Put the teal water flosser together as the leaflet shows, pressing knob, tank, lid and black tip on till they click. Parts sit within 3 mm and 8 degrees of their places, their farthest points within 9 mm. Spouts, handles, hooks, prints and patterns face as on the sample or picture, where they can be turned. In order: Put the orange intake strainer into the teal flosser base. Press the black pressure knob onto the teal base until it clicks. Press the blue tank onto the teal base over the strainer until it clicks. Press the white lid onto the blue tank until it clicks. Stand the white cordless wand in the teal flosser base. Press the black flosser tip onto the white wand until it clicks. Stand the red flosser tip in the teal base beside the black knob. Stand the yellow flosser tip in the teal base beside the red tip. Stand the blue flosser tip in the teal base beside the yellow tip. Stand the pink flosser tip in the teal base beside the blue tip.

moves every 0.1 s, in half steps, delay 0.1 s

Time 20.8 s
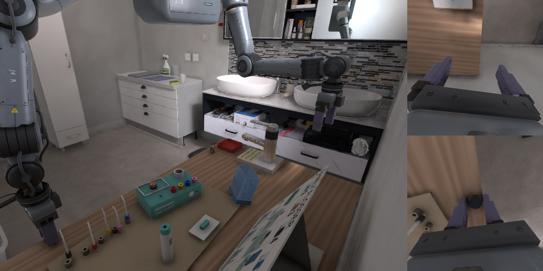C523 R396626366500600500424500565027e392488398 L614577450500600500576500565094e553530516

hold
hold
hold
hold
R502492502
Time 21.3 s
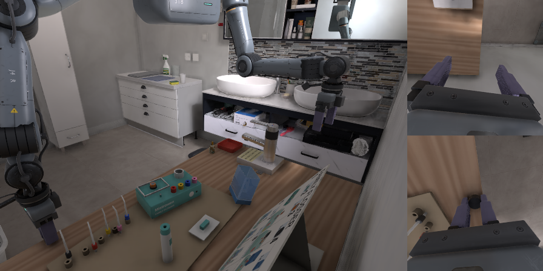C523 R396626366500600500424500565025e392488398 L614578450500600500576500565094e553530516

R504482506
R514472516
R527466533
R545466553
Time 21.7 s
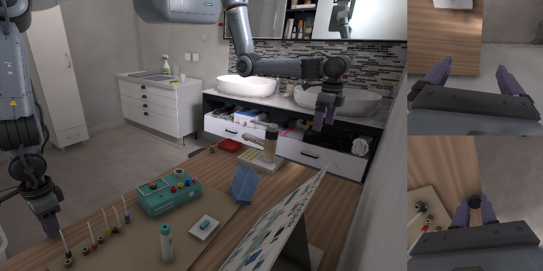C523 R398622369500600499424501565026e389484398 L614578450500600500576500565094e553530516

R559470567
R571472571
R581474567
R587474556
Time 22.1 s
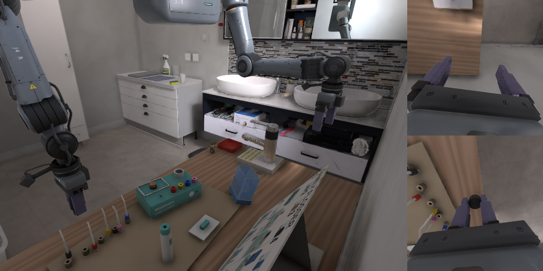C523 R415614385500600499424501565025e385476398 L614578450500600500576500565094e553530516

R593474546
R597474540
R601474536
R604472522e538526483
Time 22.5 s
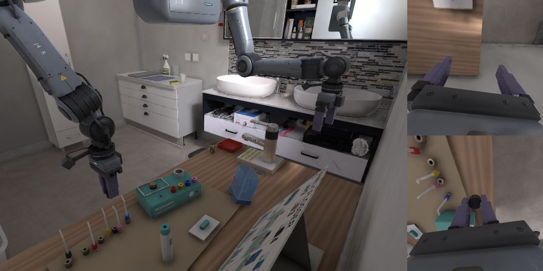C523 R437608394500600499424501565025e388479397 L614578450500600500576500565094e553530516

R602474510
R602478498
R598484494
R582496491
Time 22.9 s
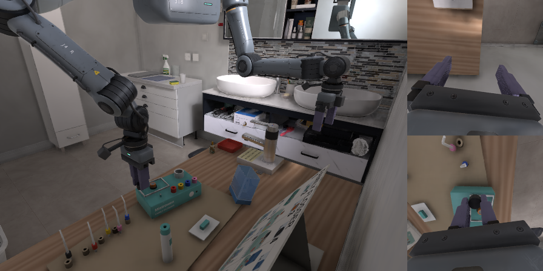C523 R459603394500600500424501565025e399487393 L614577450500600500576500565094e553530516

R560508491
R534518495
R514520498
R502512500
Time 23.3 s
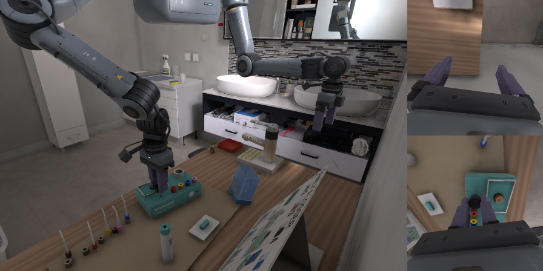C523 R468606393500600500424500565025e407492392 L614577450500600500576500565094e553530516

hold
hold
hold
R500506502
R500512502
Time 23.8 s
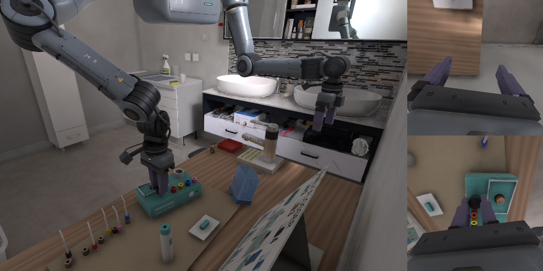C523 R468606393500600500424501565025e407492392 L614577450500600500576500565094e553530516

R502512502
R502512500
R500514500
R498514500
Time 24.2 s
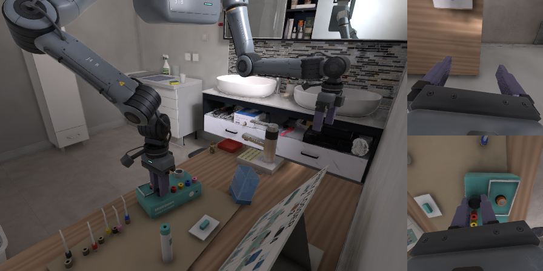C523 R468609393500600500424501565025e408494392 L614577450500600500576500565094e553530516

R500510500
hold
hold
hold
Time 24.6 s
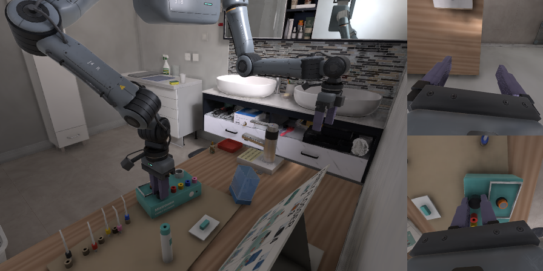C523 R468611393500600500424501565025e408495393 L614577450500600500576500565094e553530516

R500500500500500500511
hold
hold
hold
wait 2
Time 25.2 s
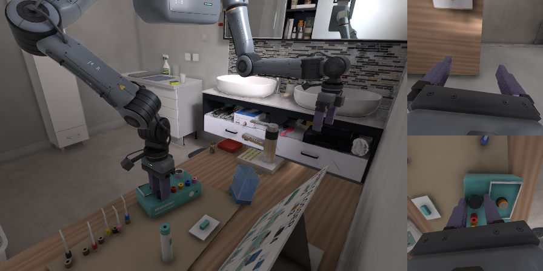C523 R468611393500600500424501565036e408495393 L614577450500600500576500565094e553530516

R500498500
R500486500
R500474500500500502500
R500482498
R500494498
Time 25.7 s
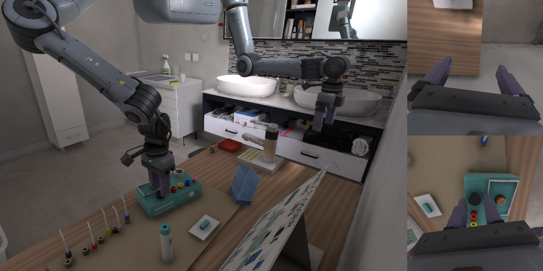C523 R468607393500600500424500565036e408494392 L614577450500600500576500565094e553530516

hold
R500500500500500500472
hold
hold
hold
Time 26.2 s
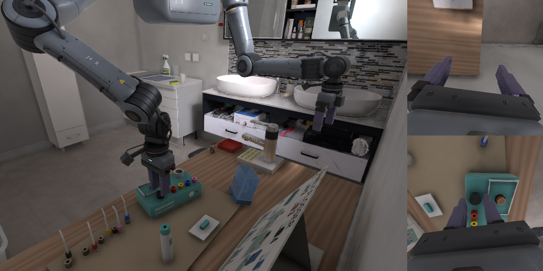C523 R468607393500600500424500565028e408493392 L614577450500600500576500565094e553530516

hold
hold
R500502500
R500510500
